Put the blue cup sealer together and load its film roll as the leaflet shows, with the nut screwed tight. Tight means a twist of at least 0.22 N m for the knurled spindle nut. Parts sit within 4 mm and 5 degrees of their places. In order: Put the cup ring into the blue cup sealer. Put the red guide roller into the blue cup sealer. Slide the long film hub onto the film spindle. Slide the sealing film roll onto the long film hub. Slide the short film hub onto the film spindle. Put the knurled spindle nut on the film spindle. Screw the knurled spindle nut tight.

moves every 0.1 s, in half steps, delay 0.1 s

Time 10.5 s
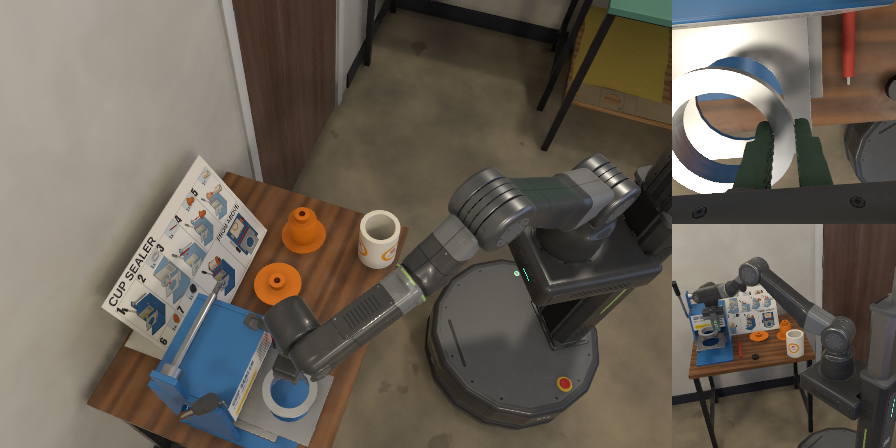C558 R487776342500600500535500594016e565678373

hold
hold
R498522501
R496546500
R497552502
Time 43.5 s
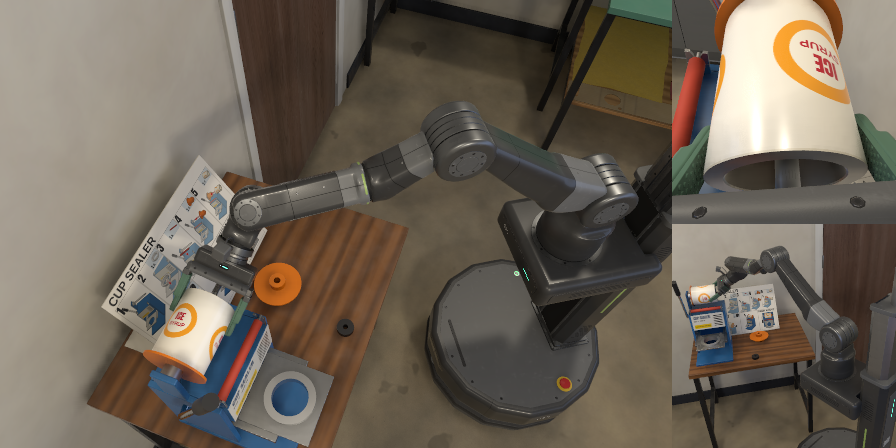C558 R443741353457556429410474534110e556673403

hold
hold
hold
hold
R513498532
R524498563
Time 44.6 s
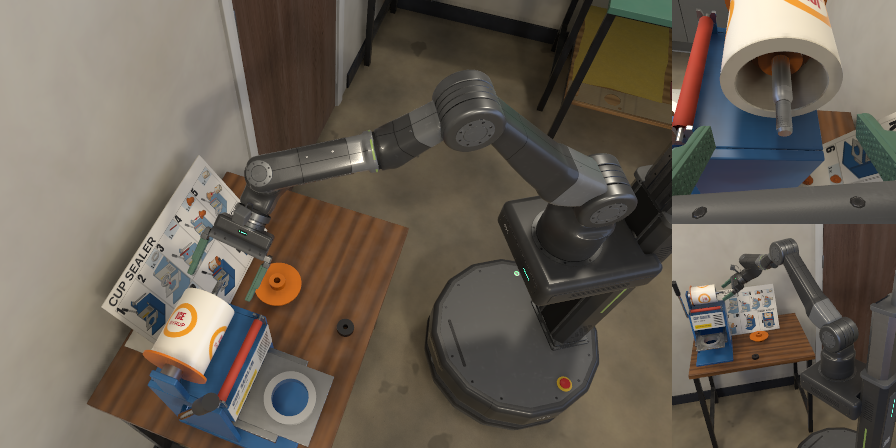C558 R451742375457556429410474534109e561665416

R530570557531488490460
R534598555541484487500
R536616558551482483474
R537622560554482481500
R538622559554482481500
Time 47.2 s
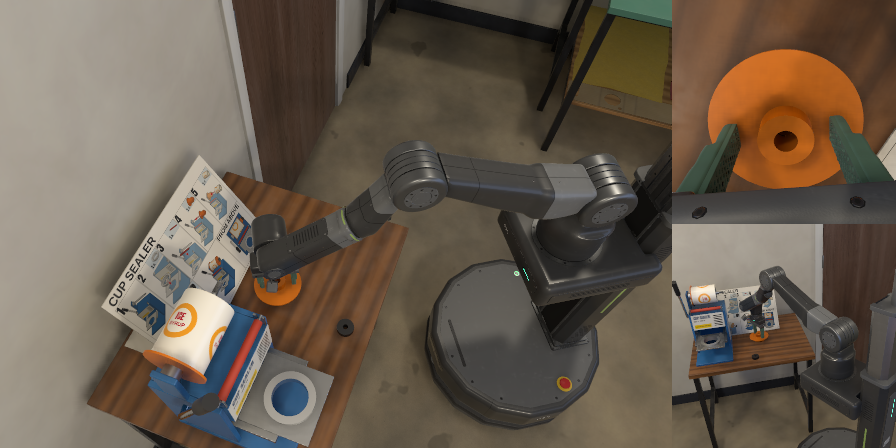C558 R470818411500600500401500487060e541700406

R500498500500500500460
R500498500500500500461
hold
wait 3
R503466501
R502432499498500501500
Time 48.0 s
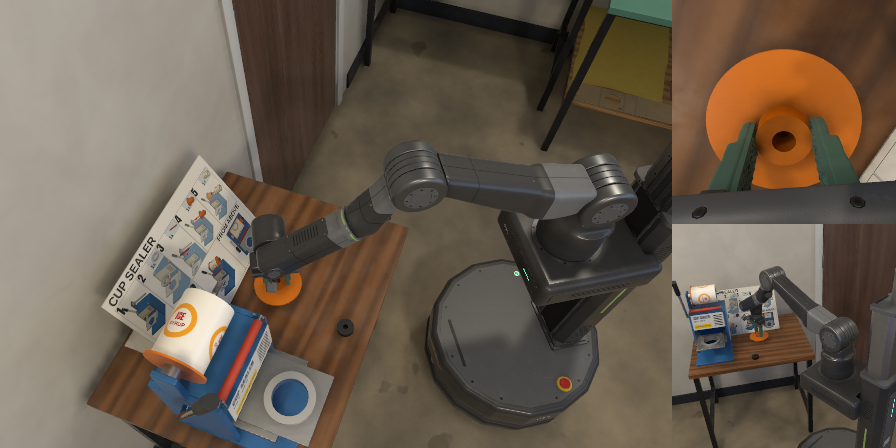C558 R470817411500600500401500487039e542699406

R498408485482502504500
R493404469461502505500
R487404463449504508500
R485410460441504511500
R484412458437506513500
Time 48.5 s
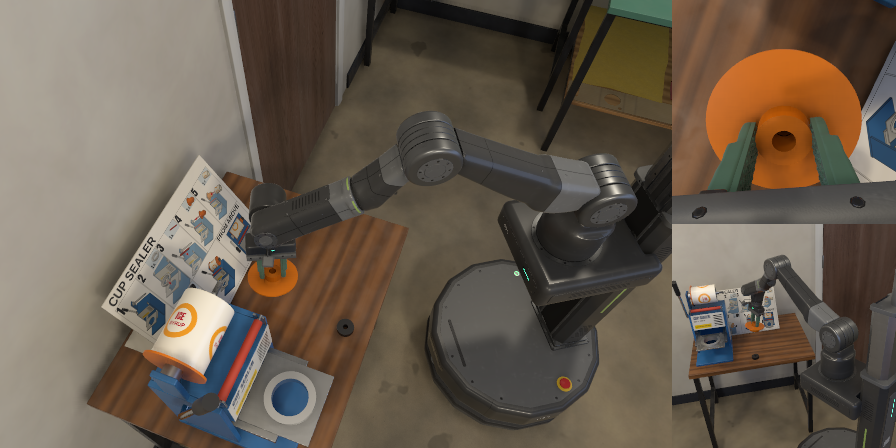C558 R467793404494596471401491491039e548683415

R483410461438506514500
R482406467439506516500
R483404468439506516500
R483404473439508516500
R484404477438510517500
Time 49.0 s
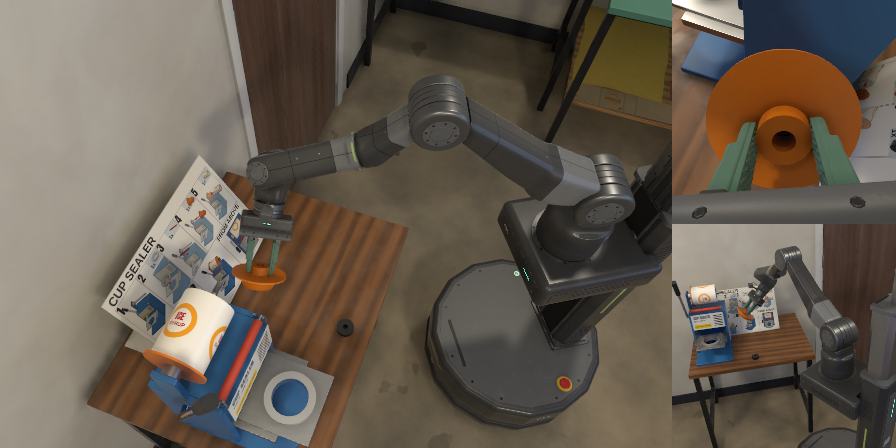C558 R462767394478559422403476508039e551677427

R484404482438510517500
R483404484439508516500
R484410482443508514500
R484422482449508513500
R485446476465506508500
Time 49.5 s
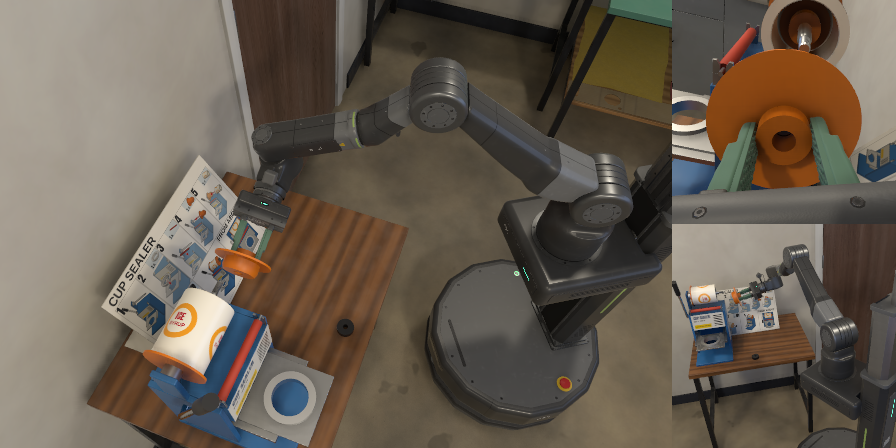C558 R458745389467514407408473529039e551678434

R488470472480504505500
R494488478
hold
hold
hold
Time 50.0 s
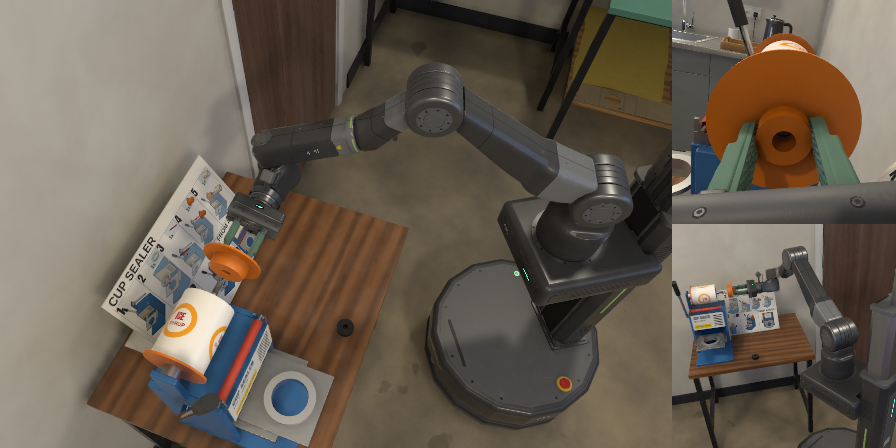C558 R455739385465500406410474534039e550680433

hold
hold
R503496498
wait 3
R497500483
R491500470
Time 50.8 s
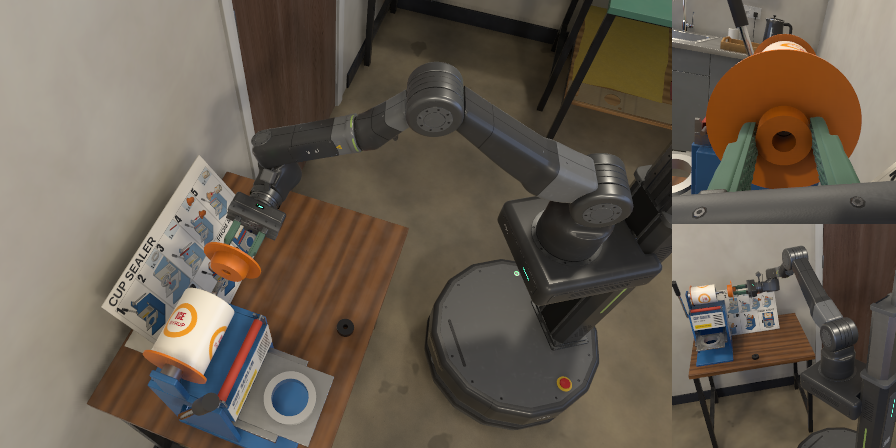C558 R455739385465500407410474534039e550680432

R490498464
R490496464
R490498464
R489498467
R491498466
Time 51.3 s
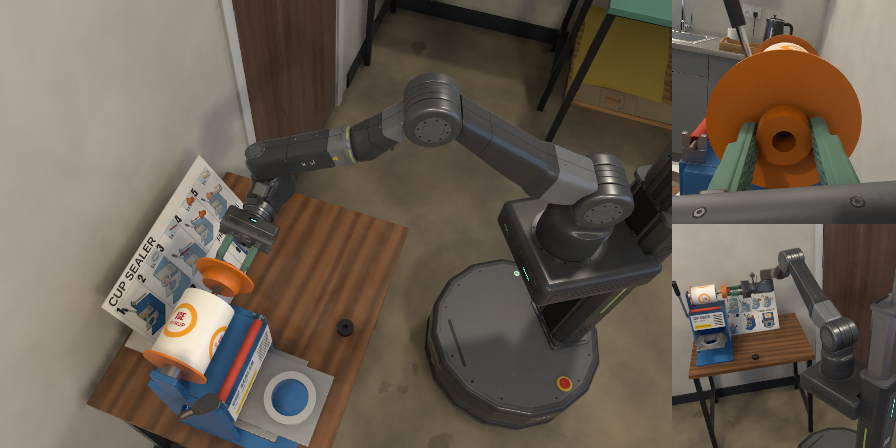C558 R451739374465500406410474534039e548682427

R490498464
R490498464
R491498466
R492498472
R494498475
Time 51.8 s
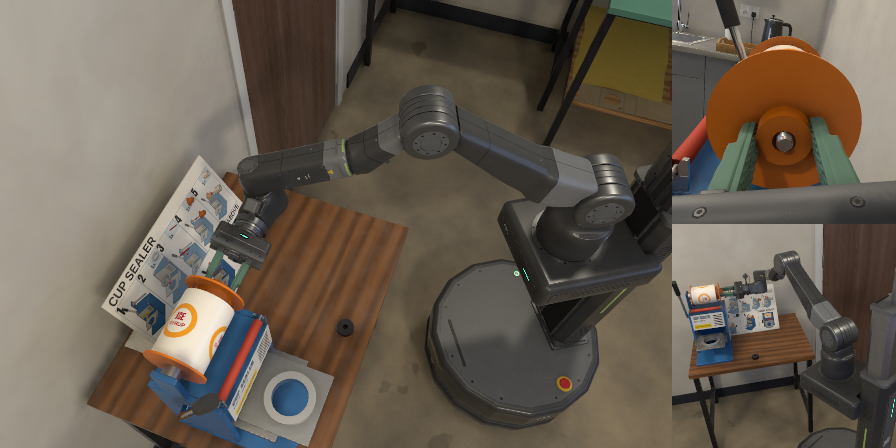C558 R448739365464500407410474534039e547685422

R498498485
hold
R503498498500500500500
hold
R503498498500500500521
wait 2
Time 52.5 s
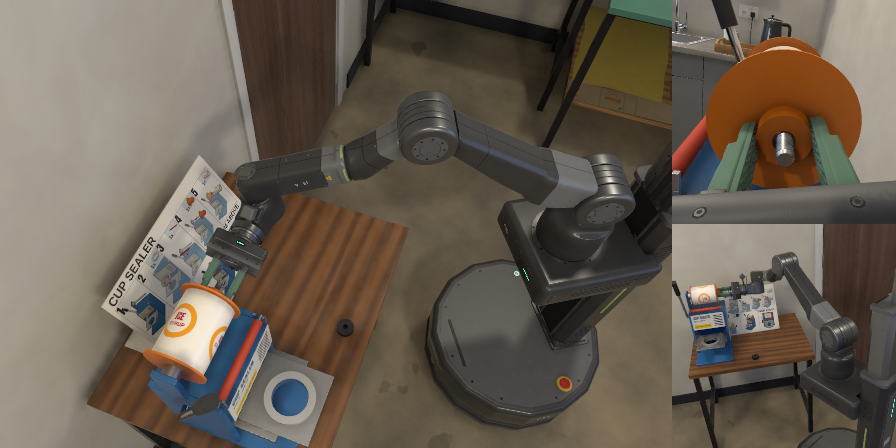C558 R447739364464500407410474535039e546685421

hold
hold
hold
hold
hold
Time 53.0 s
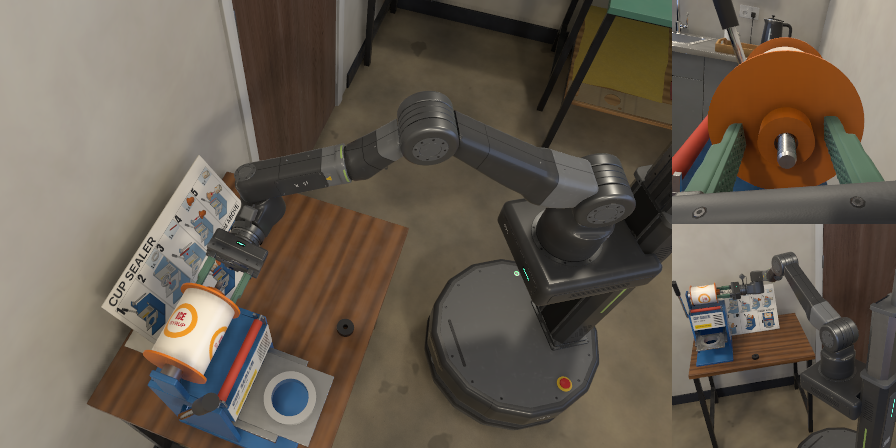C558 R447739363464500407410474535060e546685421

hold
hold
R501498502
hold
hold
hold
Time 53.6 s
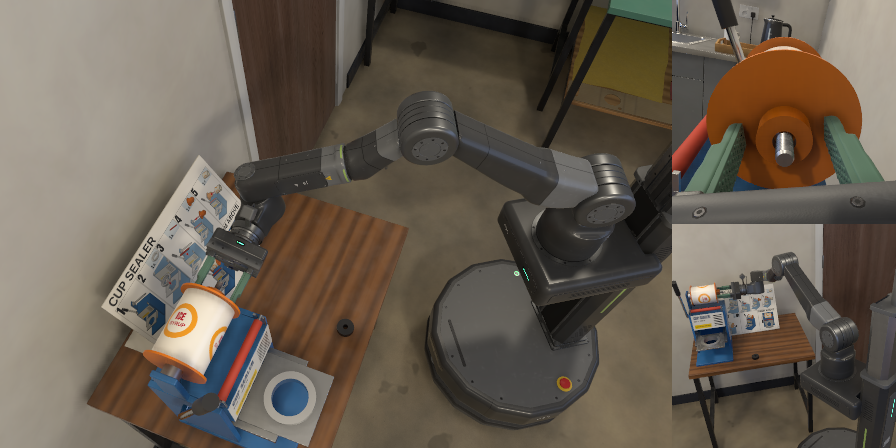C558 R447739364464500407410474535060e546685421

R513498529
R526498557
R530498568
R531504561504498500510
R534522540516496499500
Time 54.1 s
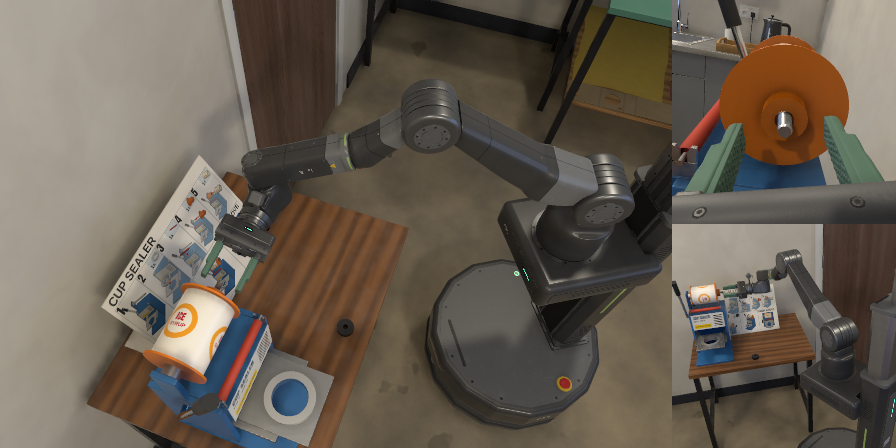C558 R452739375464500407410474535060e549681428

R544540518529494498500
R555562501543492497500
R564578493552490496500
R566584490556486496500
R567584491558484495500
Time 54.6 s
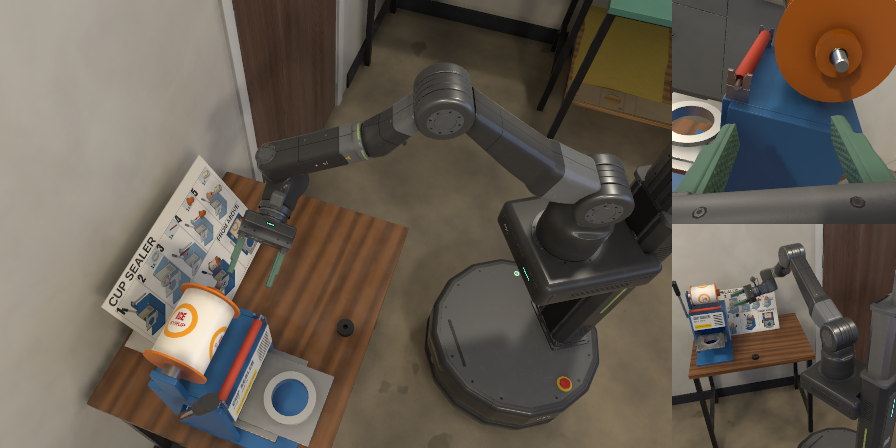C558 R467758378473539412407466514070e554672424

R571586494560484494500
R572586495560482494500
R572584498558480495500
R572584503556480496500
R574582506557478498500
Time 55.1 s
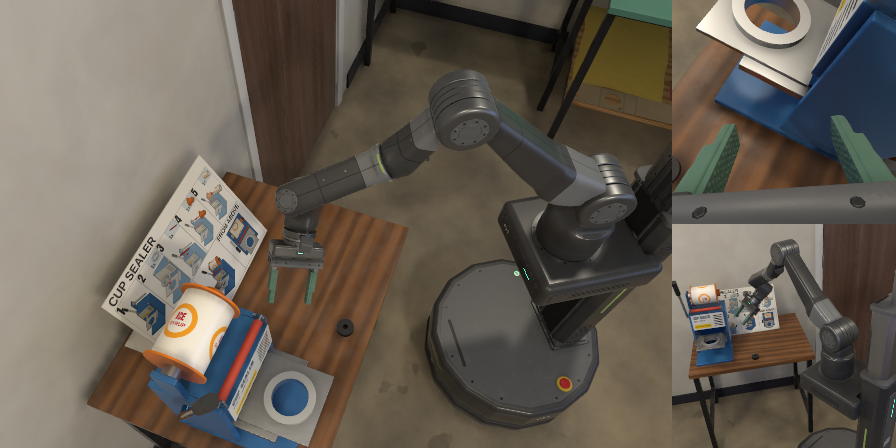C558 R486781378488580441406472480070e559667411

R574580506557476498500
R575580508555474497500
R575582510553472498500
R571584513551472499500
R564584512545472501500
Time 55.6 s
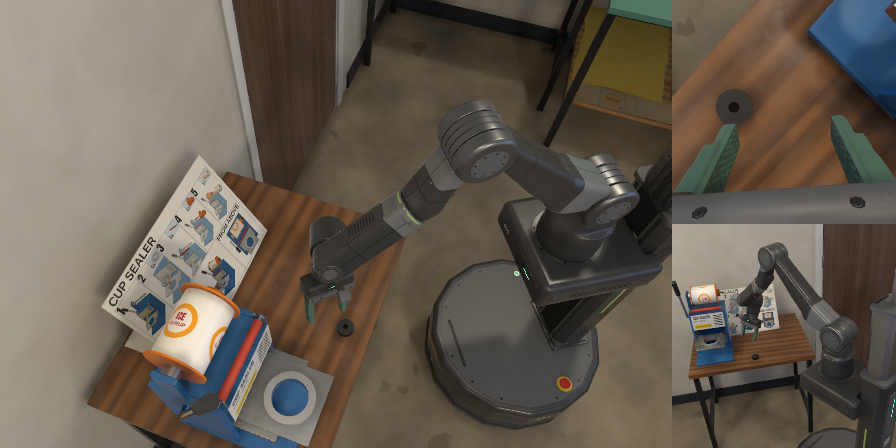C558 R504801381499598481414489451070e561670393

R543572509531480500500
R521554504516490499500
R508528502
R506508501
hold
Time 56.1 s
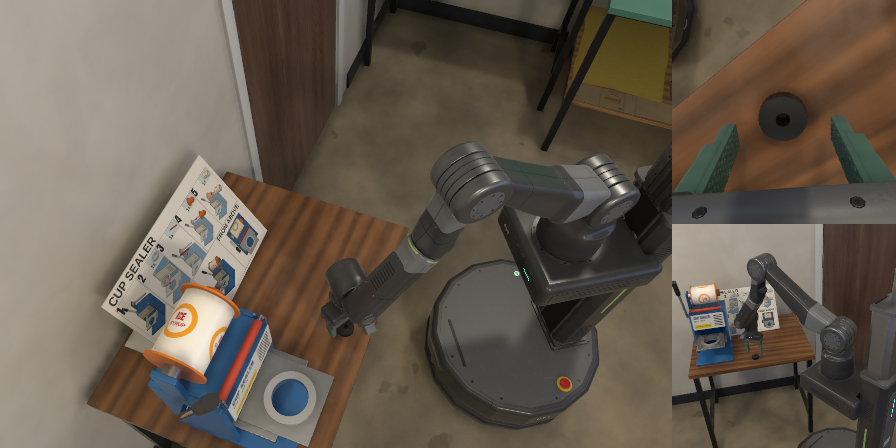C558 R512816382500600500421500439070e559677385

hold
R501518502
R502534503
R502538503
R504530502
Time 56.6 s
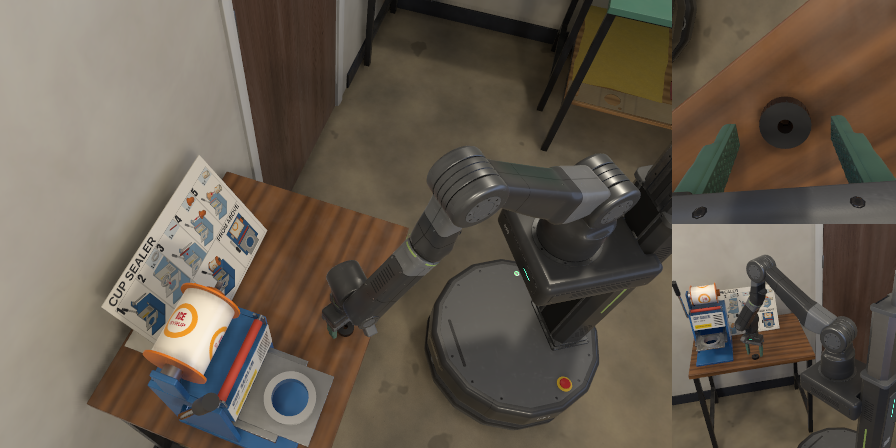C558 R512821383500600500421500439070e556682384

R503518501
hold
hold
R501498502500500500460
R501498502500500500460
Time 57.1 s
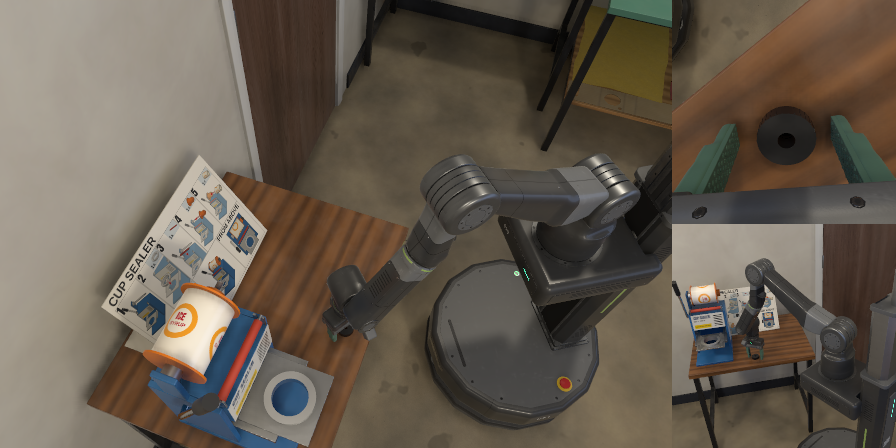C558 R512824383500600500421500439070e555684384

R501498502500500500460
R503498501500500500460
R503498501500500500460
hold
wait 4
R500468500
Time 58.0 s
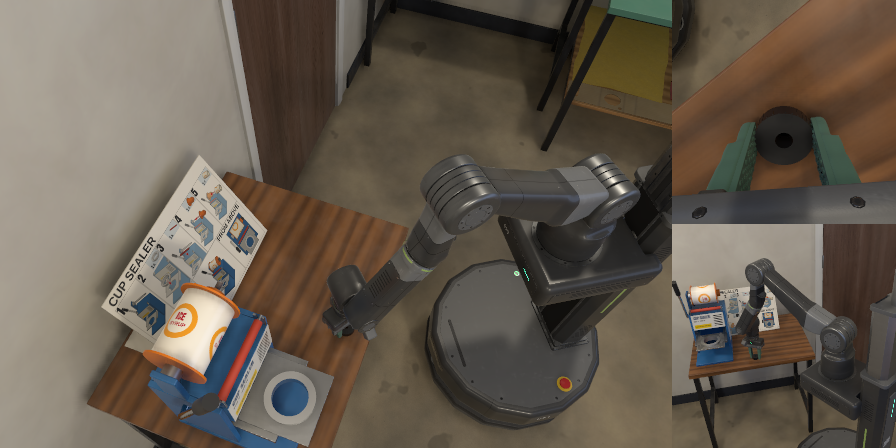C558 R512824383500600500421500439040e556683384

R498436501498500501500
R488422500491502501500
R473420498481506500500
R450412495466510502500
R433406494452512506500
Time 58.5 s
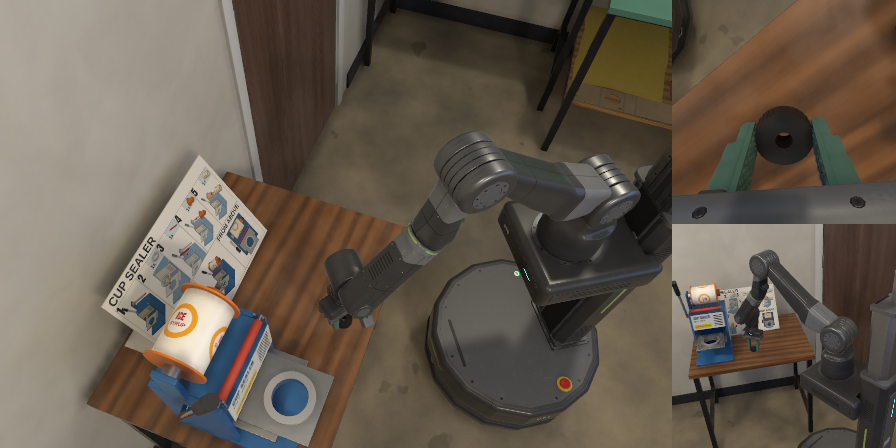C558 R508806382499600490419494442040e561670393

R424406495444510509500
R421408494442510510500
R422408496442510512500
R423408498441508515500
R426408501442508517500
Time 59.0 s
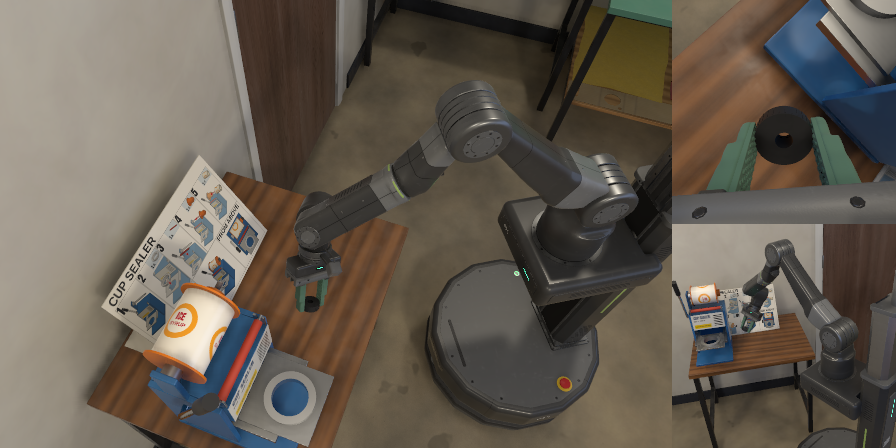C558 R487781380488581443416461462040e560666413

R427408503443508518500
R430408505442508520500
R433408509443508521500
R434408510444508520500
R435410509444508520500
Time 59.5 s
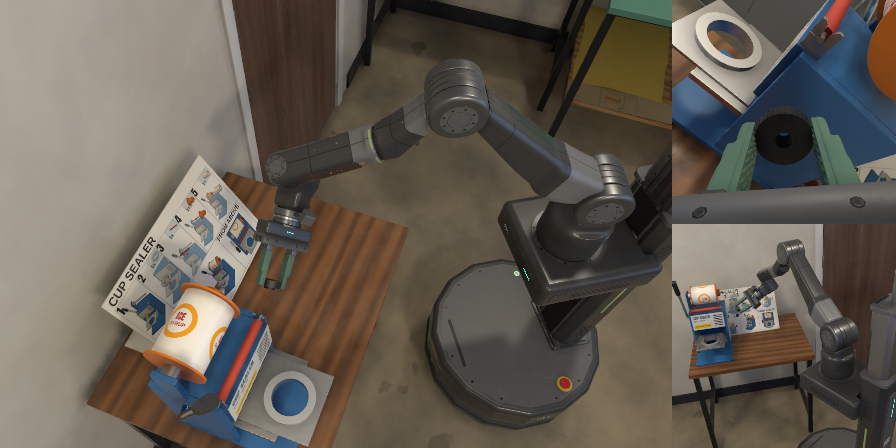C558 R466754382470534411425434500040e555672427

R442420505450506519500
R451434497458506516500
R464458484471504511500
R477480474484502505500
R489492479
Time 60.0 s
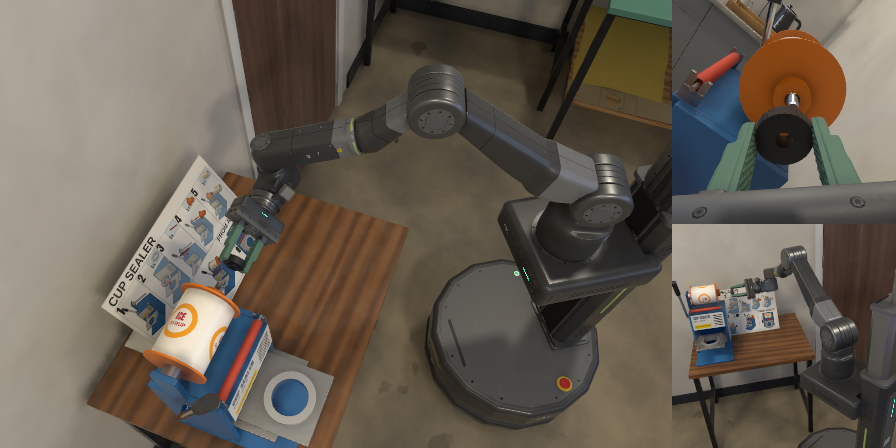C558 R454739381465501406434429524040e549681430

hold
hold
R503500501
hold
hold
R503500498
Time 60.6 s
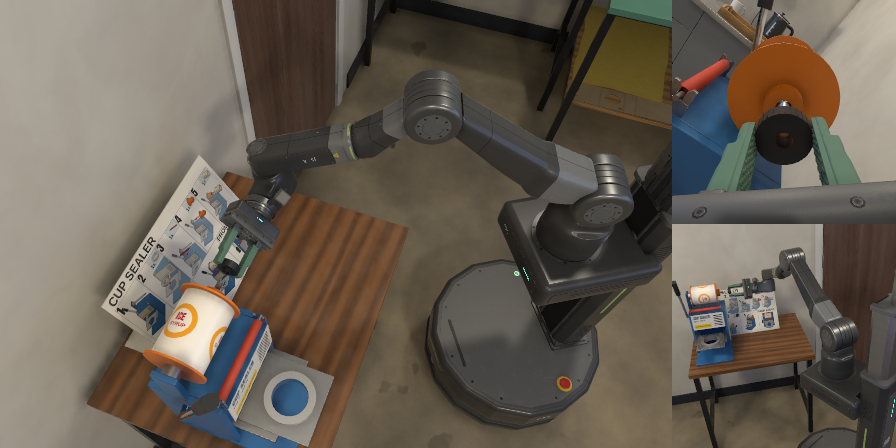C558 R453739379465500406434429525040e549681430

hold
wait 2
R498498489
R495498480
R494498475
R495498477
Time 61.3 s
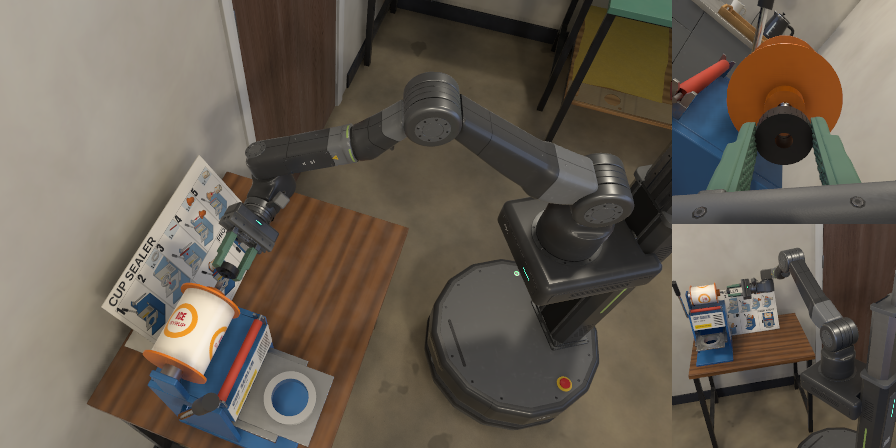C558 R452739375465500406434429525040e548682428

R495498477
R495500477
R495498477
R496498479
R499498487
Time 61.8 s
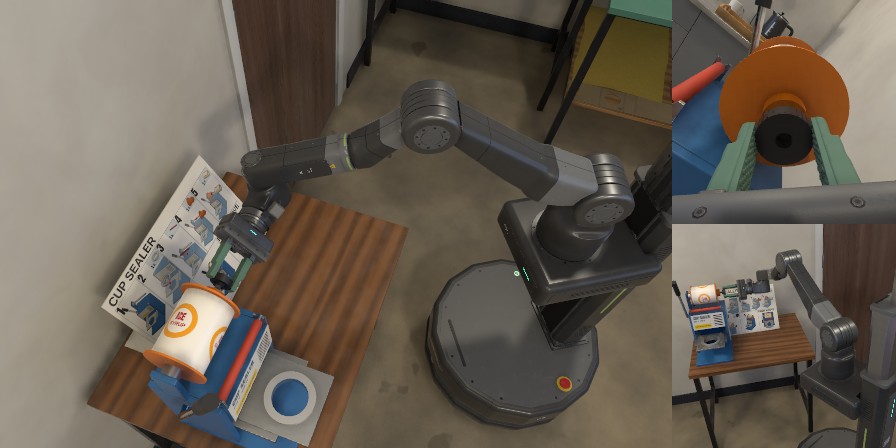C558 R450739370464500407434429525040e548683425

hold
R504500495500500500500
hold
R502500496499500494500
R502500496484500458500
R502500496468500421500
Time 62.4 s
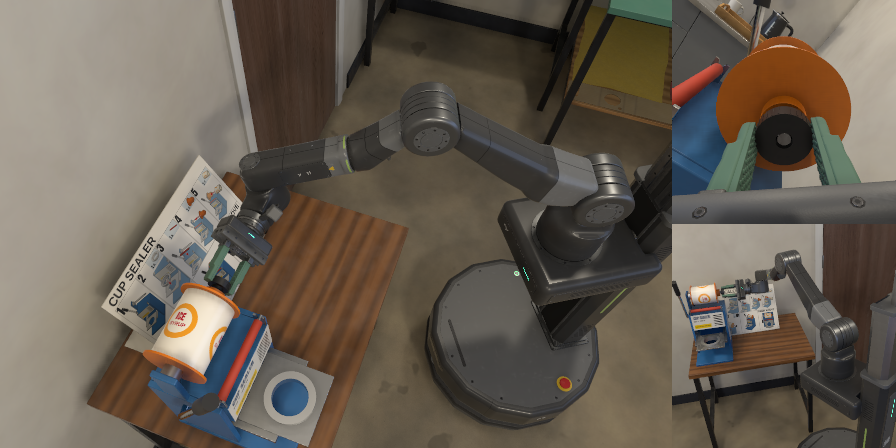C558 R449739370464500407425440529040e547683425

R504500495463500405500
R504500495463500401500
R504500495463500401500
R504500495463500401500
R504500495463500401500
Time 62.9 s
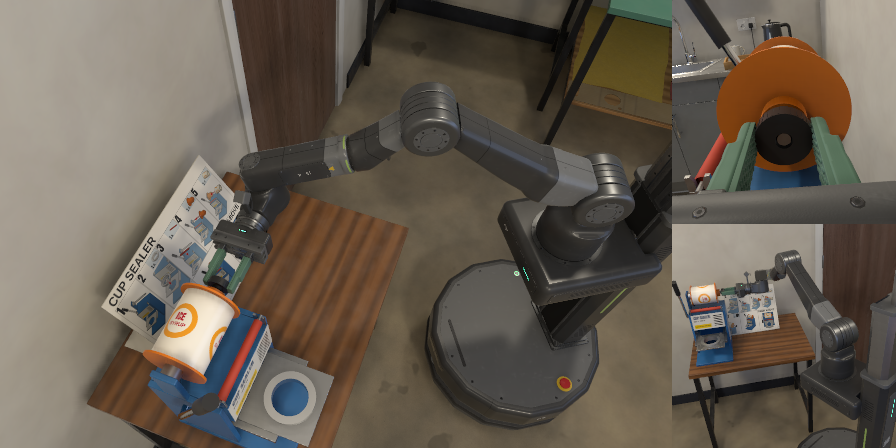C558 R449739370464500407409523535040e547683425

R504500495461500399500
R504500495461500399500
R504500495463500401500
R504500495463500401500
R504500495463500401500
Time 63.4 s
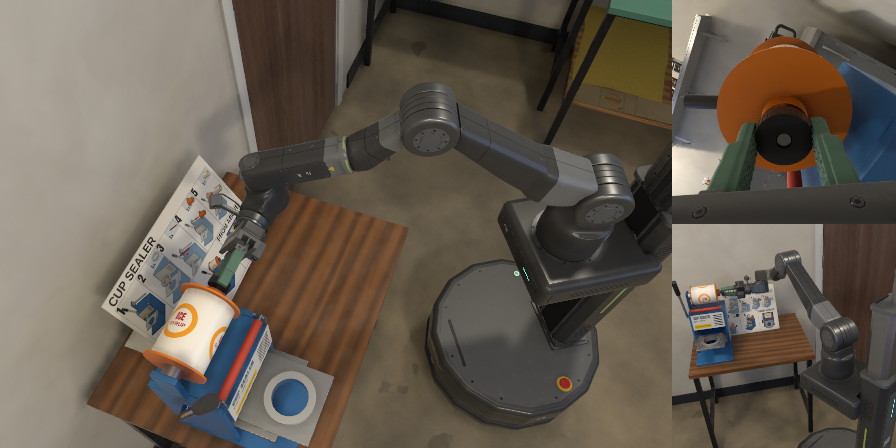C558 R449739370464500407469594512040e547684425

R504500495463500401500
R504500495463500401500
R504498495461500399500
R504498495461500399500
R504498495463500401500
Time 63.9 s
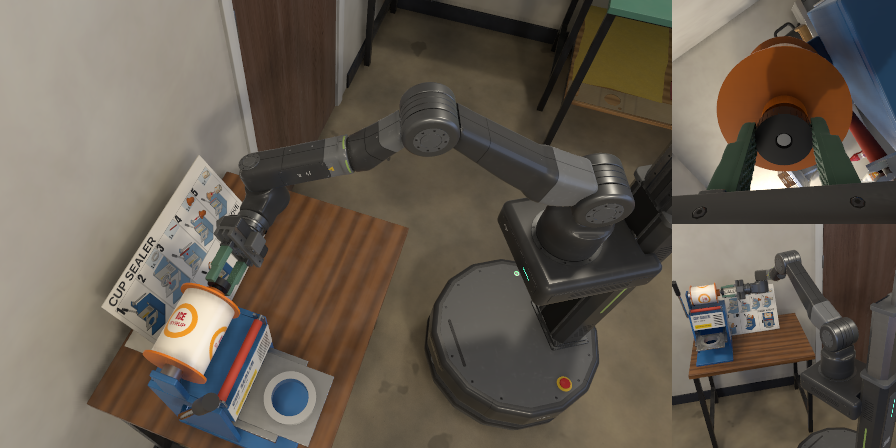C558 R449739370464500407558579478040e547684424

R504498495461500402500
R504498495461500402500
R504498495463500401500
R505498497461500399500
R505498497460500400500
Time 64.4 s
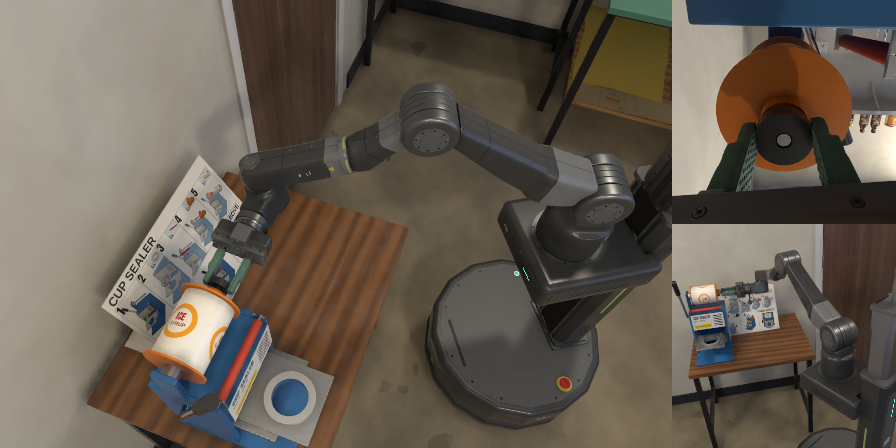C558 R449739369464500407593491464040e547684424

R505498497461500402500
R505498497463500401500
R505498497463500401500
R503498498463500401500
R503498498463500401500
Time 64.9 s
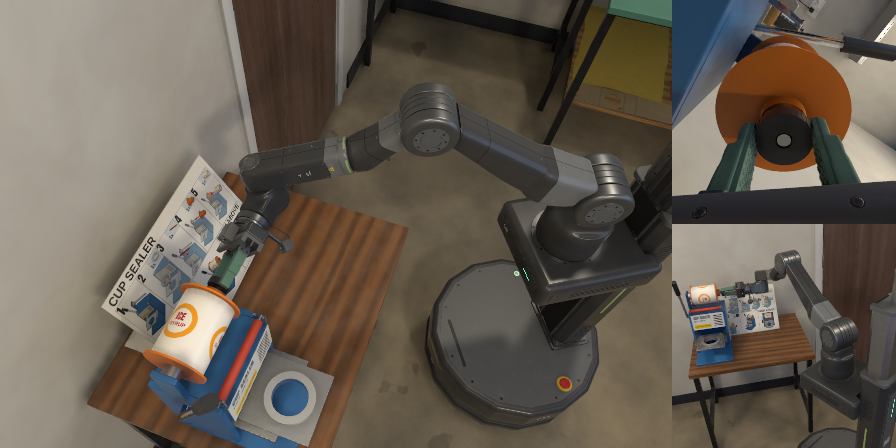C558 R449739369464500407535407487040e547683424

R503498498464500407500
R503498498478500441500
hold
hold
hold
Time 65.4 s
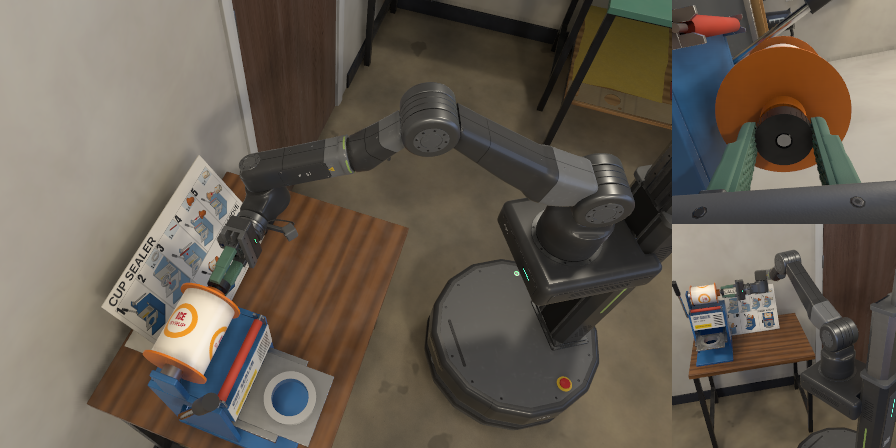C558 R449739369464500407491401504040e548683424

R503500498500500500513
hold
hold
hold
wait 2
R503496501510500524500
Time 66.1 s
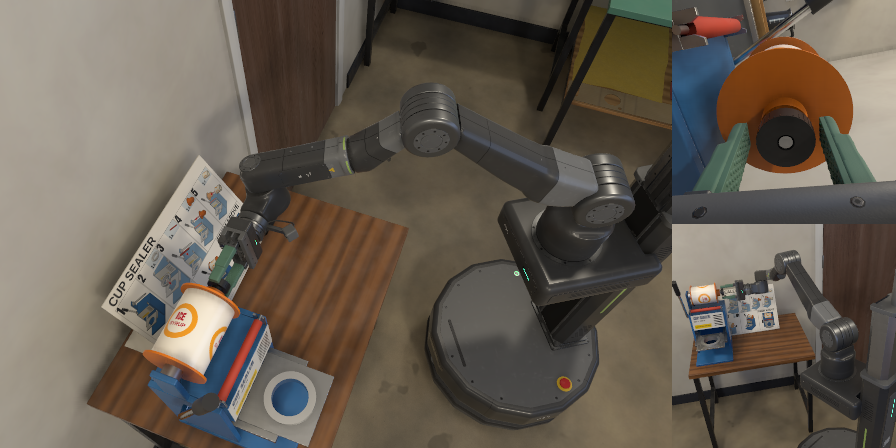C558 R449739369464500407491401504053e547684424

R503496501525500564500
R502498499536500593500
R502500499540500602500
R502498499540500602500
R503498501540500602500
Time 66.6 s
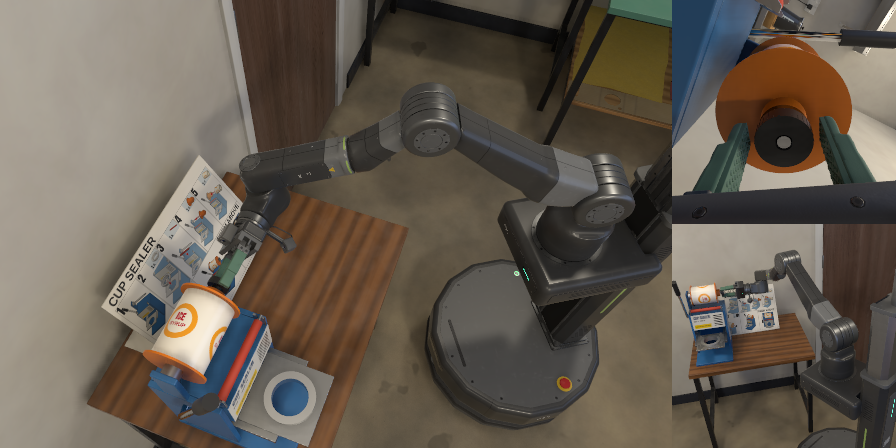C558 R449739369464500407571435472053e548683424

R503498501540500602500
R503498501540500602500
R503498498540500602500
R503498498540498602500
R502498499540498602500
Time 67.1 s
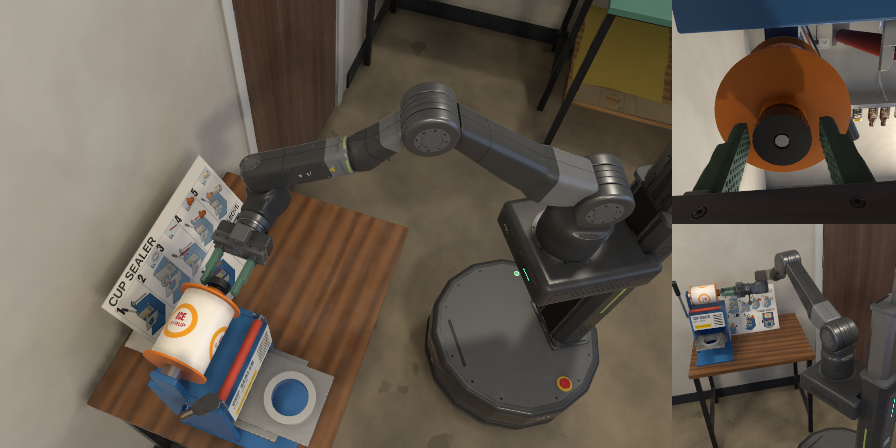C558 R450739369464500407591523465053e548683424

R503498501540500602500
R503498501540500602500
R502498499540500602500
R502500499540500602500
R503498498540500602500
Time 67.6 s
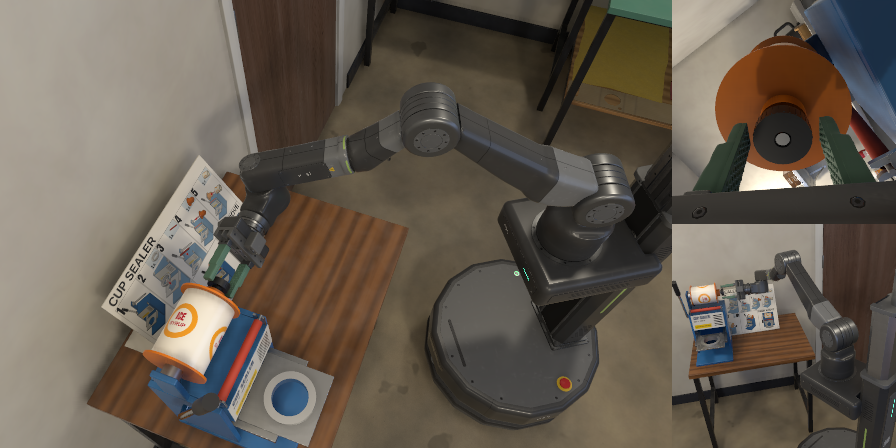C558 R449739369464500407518598493053e547684424

R503498501540500602500
R503498501540500602500
R503498501540500602500
R503498498540500602500
R502498499540500602500
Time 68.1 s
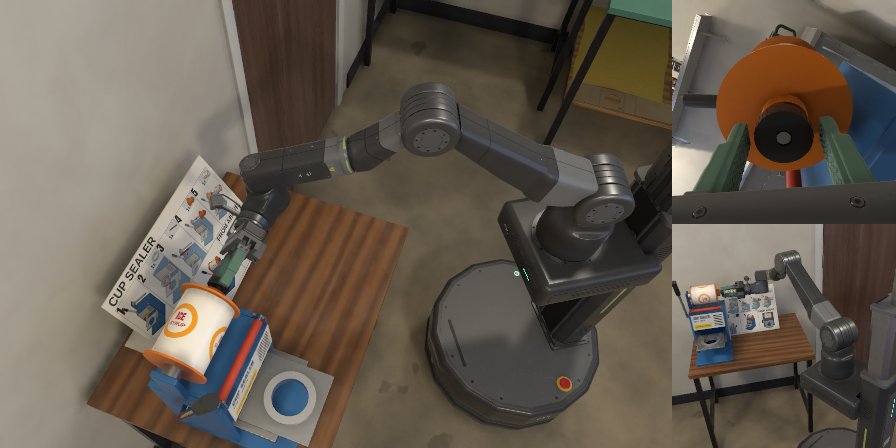C558 R449739369464500407430566527053e547683424

R502498499540500602500
R503498501530500580500
R503498501516500537500
hold
R503498498500500500500
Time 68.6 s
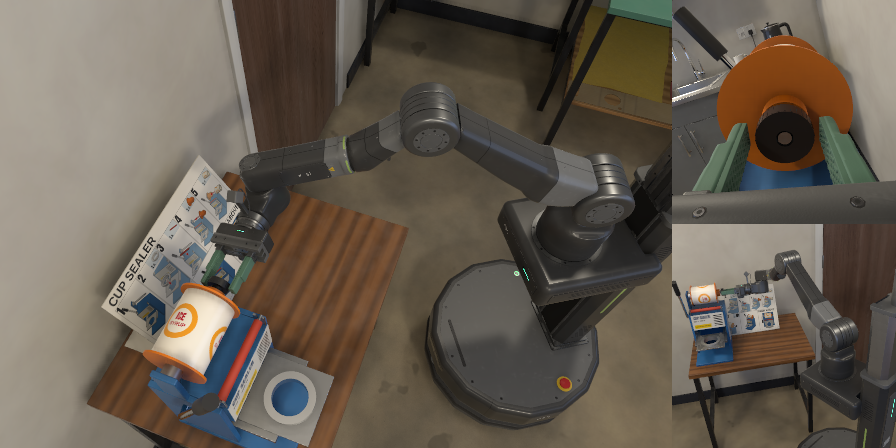C558 R449739369464500407409522535053e548683424

R503498498500500500460
R502498499500500500460
R502498499500500500460
R502498499500500500460
R504498500500500500490
R504498500500500500490
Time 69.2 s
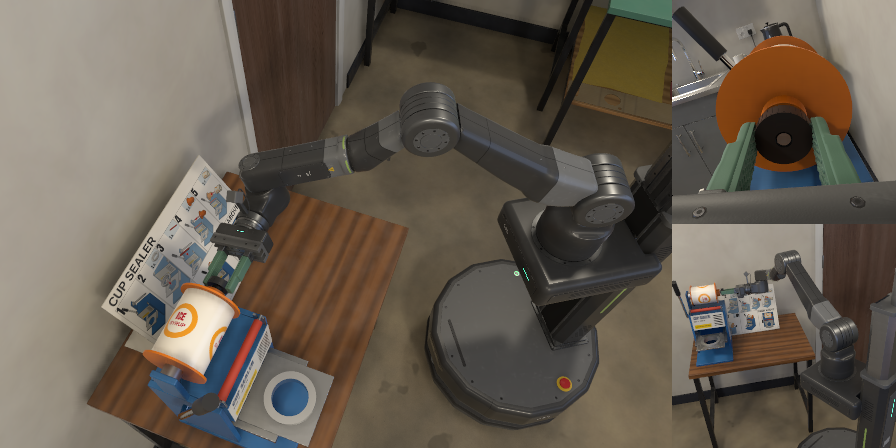C558 R449739369464500407409522535040e547683424

R504498500491500477490
R504498500475500436500
R504498500464500407500
R503498498460500398500
R503498498459500396500
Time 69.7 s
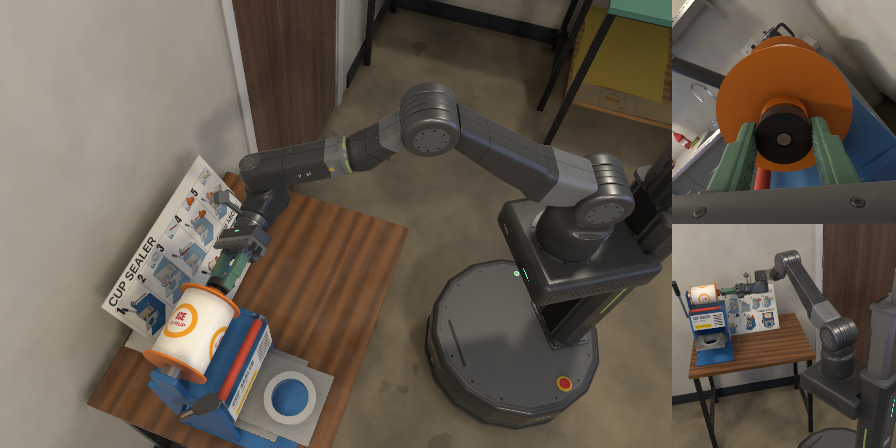C558 R449739369464500407448583520040e547683424

R503498498459500396500
R503498498460500398500
R503498498460500398500
R503500498460500398500
R503500498460500398500
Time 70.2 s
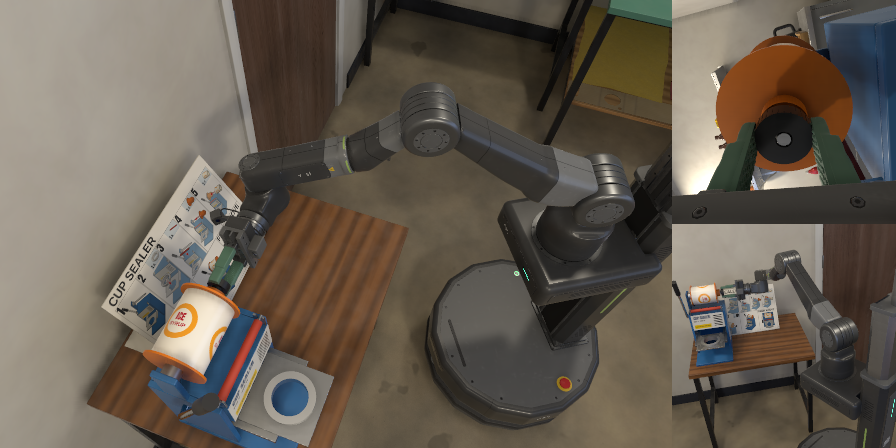C558 R449739369464500407532594488040e547683424

R503500498460500398500
R503500498460500398500
R503500498460500398500
R504500500460500398500
R504500500461500399500
